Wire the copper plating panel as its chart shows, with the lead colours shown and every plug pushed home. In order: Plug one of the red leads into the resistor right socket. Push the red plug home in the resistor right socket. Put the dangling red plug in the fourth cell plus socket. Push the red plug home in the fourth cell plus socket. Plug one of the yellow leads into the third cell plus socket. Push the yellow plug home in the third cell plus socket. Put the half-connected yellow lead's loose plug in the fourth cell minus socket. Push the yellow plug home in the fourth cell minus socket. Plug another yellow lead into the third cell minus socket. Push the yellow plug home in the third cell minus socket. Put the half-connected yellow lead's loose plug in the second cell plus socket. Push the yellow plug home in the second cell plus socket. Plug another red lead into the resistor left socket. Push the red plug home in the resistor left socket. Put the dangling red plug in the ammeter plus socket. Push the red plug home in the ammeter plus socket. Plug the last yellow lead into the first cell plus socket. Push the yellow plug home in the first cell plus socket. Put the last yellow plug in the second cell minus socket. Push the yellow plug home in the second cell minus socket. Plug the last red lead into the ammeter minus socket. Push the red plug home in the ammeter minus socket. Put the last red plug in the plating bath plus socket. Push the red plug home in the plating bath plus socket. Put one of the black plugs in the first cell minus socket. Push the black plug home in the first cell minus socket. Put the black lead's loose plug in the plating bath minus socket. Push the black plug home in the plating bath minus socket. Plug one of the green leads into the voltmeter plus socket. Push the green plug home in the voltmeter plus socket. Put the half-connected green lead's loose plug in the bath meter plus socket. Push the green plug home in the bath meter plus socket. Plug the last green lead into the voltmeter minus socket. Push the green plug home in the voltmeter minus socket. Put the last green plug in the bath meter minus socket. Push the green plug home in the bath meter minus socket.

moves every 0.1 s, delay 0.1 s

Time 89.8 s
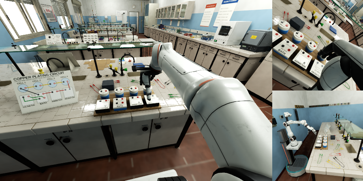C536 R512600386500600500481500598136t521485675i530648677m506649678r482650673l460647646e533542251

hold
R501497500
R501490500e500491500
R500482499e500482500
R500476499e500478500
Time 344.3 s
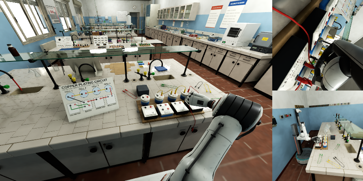C536 R620653431515531594401504514000t525557655i527574657m509564589r485561580l469559572e579569310

hold
hold
R499499499
hold
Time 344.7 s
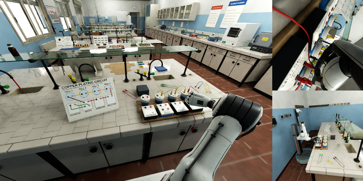C536 R620653431515531594401504514000t525557655i527574657m509564589r485561580l469559572e579568310

hold
hold
hold
R499499499
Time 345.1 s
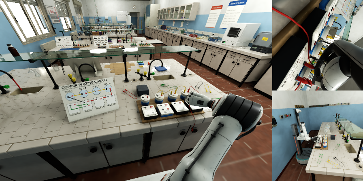C536 R620653431515532594401504514000t525557655i527574657m509564589r485561580l469559572e579568310

hold
hold
hold
Rm500500501
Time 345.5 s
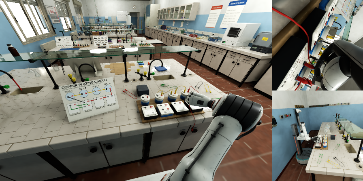C536 R620653431515532594401504514000t525557655i527574657m509564589r485561580l469559572e579568310

Rt500502497i500498497m500498505r500498503l501499502
Rt500494499i499507499m500497510r501495506l501498505
Rt499490500i498512500m500496511r500497512l501497510
Rt500490501i499512501m500500510l501498509
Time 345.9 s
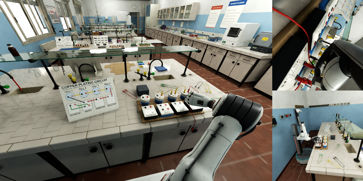C536 R620653431515532594401504514000t525552654i526581656m509561598r486557587l470556578e579568310

Rt500495501i499506501r500500506
Rm500501503r500500503l500500502
Rm499501502l500500501
R499499497
R498499492
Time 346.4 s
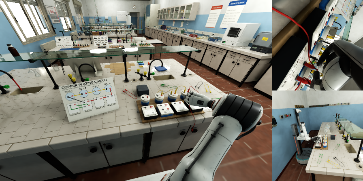C536 R620653431515532594401504514006t524547655i525587657m509562605r486557594l469556584e579568310

R497498484m500500501
R496494474
R494487464
R493474454500499500500
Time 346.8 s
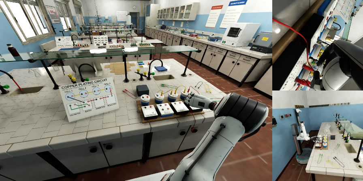C536 R619651420515531594401505515006t525547655i525587657m509562605r486557594l469556584e576563304

R494463449499497500500
R500456454496493500500
R507467461493490500500
R513505466492488500500
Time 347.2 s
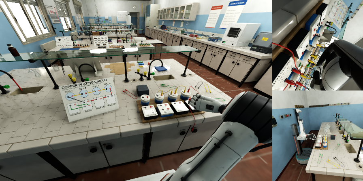C536 R618636402510534594401506508006t524547655i525587657m509562605r486557594l469556584e571554292

R514543469493488501500
R513561473495490502500
R511566476496491503500
R508569481497493503500
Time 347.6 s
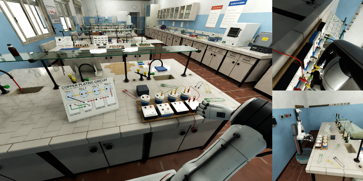C536 R623658387492542590401503490006t524547655i525587657m509562605r486557594l469556584e585565296

R506570485497495502500
R504567488498496501500
R503562490498498500500
R502554491498499500500
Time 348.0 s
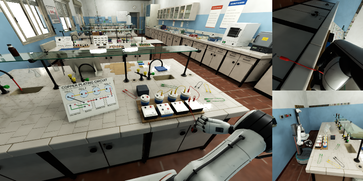C536 R625687382485544588401500483006t525547655i525587657m509562605r486557594l469556584e599583300

R502542493498499500500
R501532495499499500500
R500524496499499500500
R499512498
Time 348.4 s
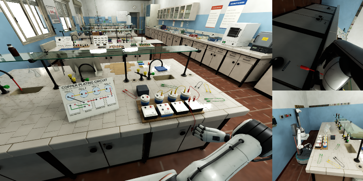C536 R625702379482544588402499481006t525547655i525587657m509562605r486557594l469556584e605594302

hold
hold
hold
R497506507502500498500
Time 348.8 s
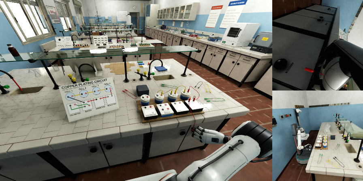C536 R625704379482545587402499481006t525547655i525587657m509562605r486557594l469556584e605594302

R494513514503500497500
R493515516503500498500
R495511514503500498500
R496508510502500498500
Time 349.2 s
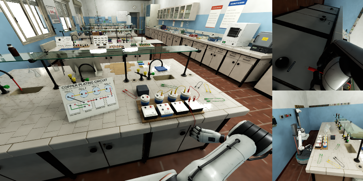C536 R623709386483542589402503480006t525547655i525587657m509562605r486557594l469556584e605599306

R497505507502501498500
R498502503501501499500
hold
hold
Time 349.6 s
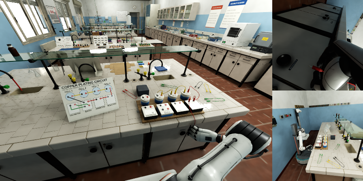C536 R622711388484541590402505481006t525547655i525587657m509562605r486557594l469556584e605600307

Rt500503500i500496500
Rt500505500i501494500
Ri501494499
Rt500503500i501494499
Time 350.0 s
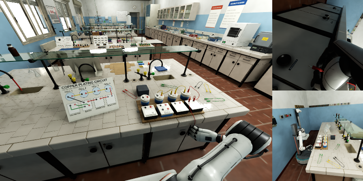C536 R623711388484541590402505481000t525551655i526582657m509562605r486557594l469556584e605600307

Rt500503500i500494500
Rt500499499i500499499
Rt500502498i500497498m500500498r500500498l501500499
Rt501506496i501494496m500499495r500500496l501501496
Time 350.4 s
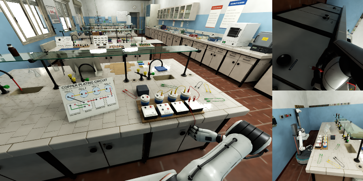C536 R623711388484541590402505481000t524551654i526580656m509562605r486557593l470556584e605600307

Rt501508496i501493496r500500496
Rm500500495r500500496l501501496
Rt501509497i501493497m500500495r500500496l501501497
Rm500500496r500501496l501501497
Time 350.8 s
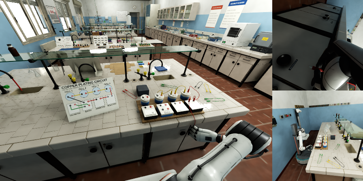C536 R623711388484541590402505481000t524553654i526579656m509561597r486557587l470557578e605600307

Rt501508497m500500496r500501496l500501497
Rm500500496r500501496l500501497
Rm500500496r500501496l500501497
R499498499m500501496r500501496l500501497
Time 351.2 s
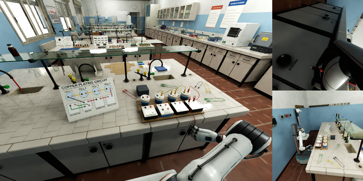C536 R623711388484541590402505481000t524553654i526579656m509561593r486558583l470559575e605600307

R500495494
R502491488m500502498r499502498l500501498
R503482482500501499500
R503471479500502499500
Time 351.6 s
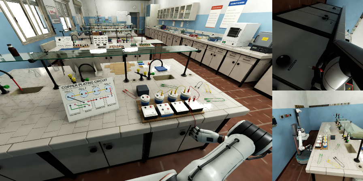C536 R624705382486541590402506482000t524553654i526579656m509563590r486560580l469560572e604595303

R502454481499503500500
R500439486499504500500
R495432497499504499500
R490430508499505499500
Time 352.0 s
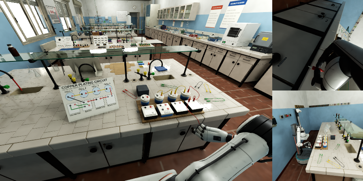C536 R624683377492542591401507489000t524553654i526579656m509563590r485560580l469560572e595575296

R484434520500506500500
R480437530501507501500
R477440536502507502500
R476443538502507503500
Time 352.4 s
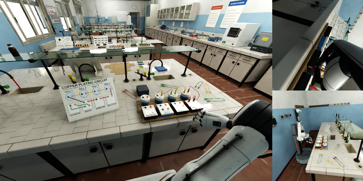C536 R618656389503542591400506500000t524553654i526579656m509563590r485560580l469560572e577558293

R474449542503508504500
R472457547504508505500
R471474552504506505500
R471490553504505504500
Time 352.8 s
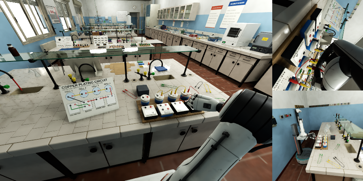C536 R607638410510540591401500512000t524553654i526579656m509563590r485560580l469560572e565552295

R477507544504505504500
R482516533503504503500
R488522521502502502500
R492520512502501501500
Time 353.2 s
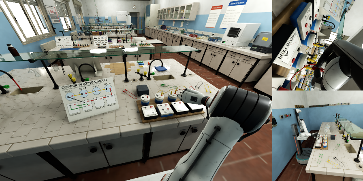C536 R599644425514539591402495517000t524553654i526579656m509563590r485560580l469560572e565555302

R496513505
hold
hold
hold
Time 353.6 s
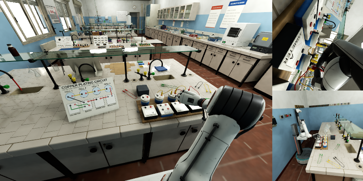C536 R598647427514538591402494518000t524553654i526579656m509563590r485560580l469560572e566557304

R500500499
R500502499
R500504498
R500504498
R500504498
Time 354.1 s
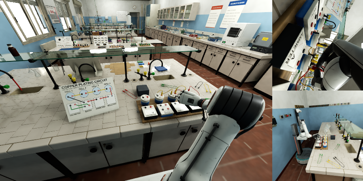C536 R598649426514538591402494518000t524553654i526579656m509563590r485560580l469560572e567557304

R499505498
R499505498
R500505499501501500500
R500505499
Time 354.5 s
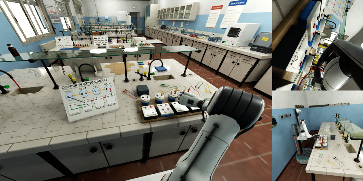C536 R598651426515537592402494518000t524553654i526579656m509563590r485560580l469560572e567558305

R499505499500500500500
R499504499
R500504499
R500505499
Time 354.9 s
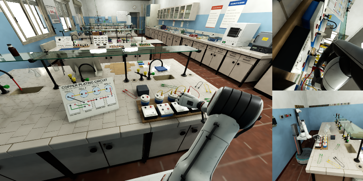C536 R598654426514537592402494518000t524553654i526579656m509563590r485560580l469560572e568559306

R499505499
R499505499i502492496m500501499r500501499
R499504499
R499503499
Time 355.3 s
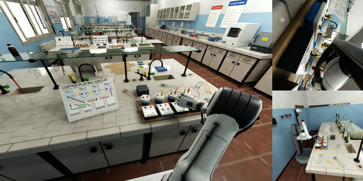C536 R598656426514537592402494518000t524553654i526579656m509564589r486561579l469560572e569560307

R499502499
R499503499
R499499499
hold
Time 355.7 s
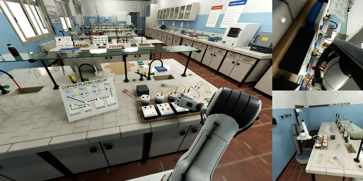C536 R598657426515537592402494518000t524553654i527579656m509564589r486561579l469560572e569560307

hold
hold
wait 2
R500498499
R500496499
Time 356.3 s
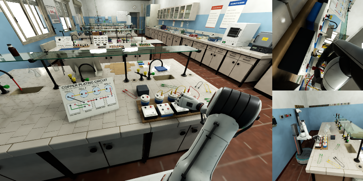C536 R598657426514538592402494518000t524553654i527579656m509564589r486561579l469560572e569560307

hold
hold
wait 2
R499499497
R499500497
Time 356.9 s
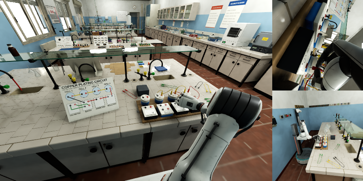C536 R598656426515538592402494518000t524553654i527579656m509564589r486561579l469560572e569559307

R500502498t503507497
R500503499
R499502499
R499503499
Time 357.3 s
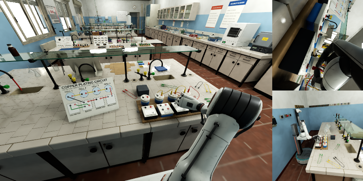C536 R598657425515537592402494518000t525553654i527579656m509564589r486561579l469560572e569560307

R499499499
hold
hold
hold
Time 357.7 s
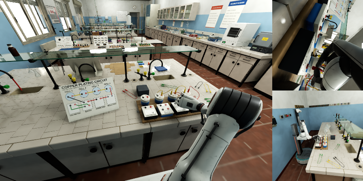C536 R598656425515538592402494518000t525553654i527578656m509564589r486561579l469560572e569560307

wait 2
R499498500
R499497500
R500497499
R500497499
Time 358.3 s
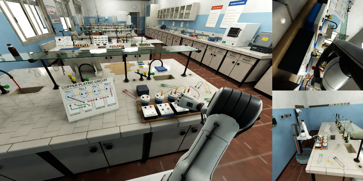C536 R598656425514538592402494518000t526553654i527578656m509564589r486561579l469560572e569559306

hold
hold
hold
R499499502
R498499504
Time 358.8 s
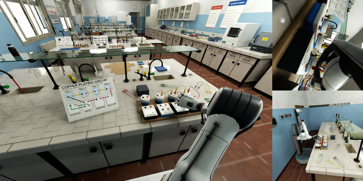C536 R598656425515537592402494518000t526553654i527578656m509564589r486561579l469560572e569559307

R498500504
R499502501
R499503499501500500500
R499502499
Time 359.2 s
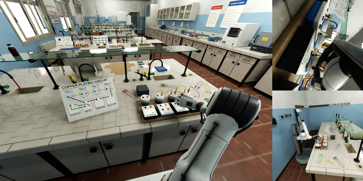C536 R598657427515537592402494518000t526553654i527578656m509564589r486561579l469560572e569560308

R499501499
R499501499
R499502499
R499503500
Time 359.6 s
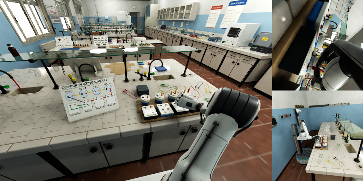C536 R598657427515537592402494518000t525553654i527578656m509564589r486561579l469560572e570561308

hold
R499499499
hold
hold
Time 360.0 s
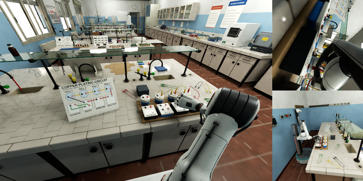C536 R598657427515537592402494518000t525553654i527578656m509564589r486561579l469560572e570561308

hold
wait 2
Rt500508497
hold
R500501500
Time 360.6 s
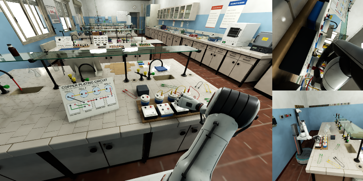C536 R598658427514537592402494518000t524553654i527578656m509564589r486561579l469560572e570561308

R500503500
R499505499
R499506499
R500507499
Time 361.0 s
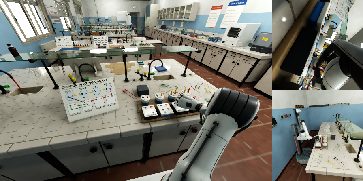C536 R598659427514537592402494518000t523553654i527578656m509564589r486561579l469560572e570561309

R500505500
hold
hold
R500502500t503506497i501493497
R500501500t501503499i500497499
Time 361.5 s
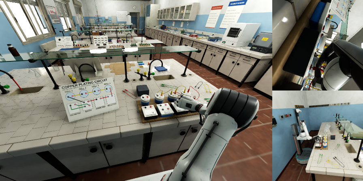C536 R598659427514537592402494518000t522553654i527578656m509564589r486561579l469560572e571562309

R500500500t500499500i500501500
R499498500t500499500
R499491500t500498500i500502500
R499483499t500498500i500502500
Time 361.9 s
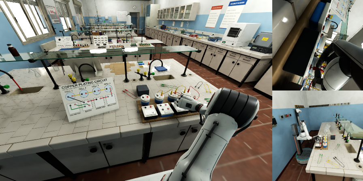C536 R598658427514537592402494518000t522551654i527580656m509564589r486561579l469560572e570561308

R499479498t500498500i500502500
R499481497
R499489498t501500500i499502500m500498505r500499502l500499502
Rm500499508r500497509l501496505
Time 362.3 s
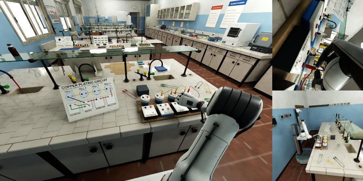C536 R598651426515537592402494518002t522549654i527582656m509564589r486561579l469560572e567558305

R500499500t501500500m500499508r500499507l501497508
Rt501500500m500500509r500499504l502496506
Rm500500503r500500503l501498504
Rm500500503l501499503
